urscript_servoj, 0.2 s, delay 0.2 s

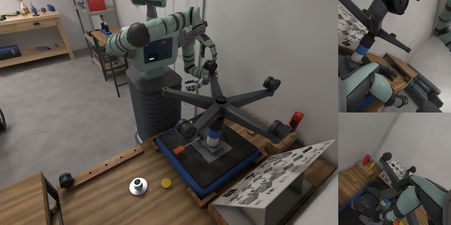R joints 118 24 -67 100 113 -116 138, 406 126 484, 1 9 -100, 100 7 2, 63, tips 13 3 105, 18 77 106, 3 78 106. L joints -12 15 2 128 124 -89 43, 269 104 268, -42 -90 -8, -91 42 0, 50, tips 12 -8 105, 18 -71 105, 3 -70 105. Torso joints 238. Base. Camera 1055 -439 839, -68 36 -64, 49 87 -3
servoj([2.0623, 0.4148, -1.1642, 1.7448, 1.9645, -2.0277, 2.4012]) # right
rq_move(57) # right
set_thumb([0.013, 0.003, 0.105]) # right
set_index([0.018, 0.077, 0.106]) # right
set_middle([0.003, 0.078, 0.106]) # right
servoj([-0.2074, 0.2674, 0.0283, 2.2283, 2.1570, -1.5565, 0.7503]) # left
rq_move(98) # left
set_thumb([0.012, -0.008, 0.105]) # left
set_index([0.018, -0.071, 0.105]) # left
set_middle([0.003, -0.070, 0.105]) # left
set_torso([0.238])
set_base([0.000, 0.000, 0.0000])

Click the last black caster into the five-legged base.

servoj([1.8979, 0.6859, -1.1151, 1.9710, 1.9605, -2.0326, 2.3196]) # right
rq_move(51) # right
set_thumb([0.013, 0.001, 0.104]) # right
set_index([0.018, 0.078, 0.105]) # right
servoj([-0.2091, 0.2671, 0.0286, 2.2235, 2.1597, -1.5585, 0.7455]) # left
rq_move(96) # left
set_thumb([0.013, -0.008, 0.105]) # left
set_index([0.018, -0.071, 0.106]) # left
set_torso([0.239])
set_base([0.000, 0.000, -0.0002])
